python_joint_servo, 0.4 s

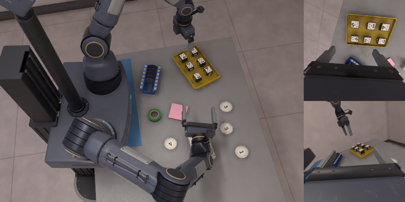R joints 27 73 20 93 56 61 39, 461 6 153, 0 100 1, 97 0 -25, 110. L joints 3 28 -22 109 -14 38 17, 407 356 162, 0 1 -100, 48 -88 -1, 110. Torso joints 585. Base. Camera 367 -600 1326, -7 48 -87, 100 2 -7
right.servo_j([0.473, 1.272, 0.352, 1.622, 0.980, 1.057, 0.675])
right.gripper.move(0.110)
left.servo_j([0.059, 0.485, -0.389, 1.899, -0.244, 0.665, 0.289])
left.gripper.move(0.110)
torso.move(0.585)
base.move(0.000, 0.000, 0.000)

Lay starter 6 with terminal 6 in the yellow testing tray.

finish()
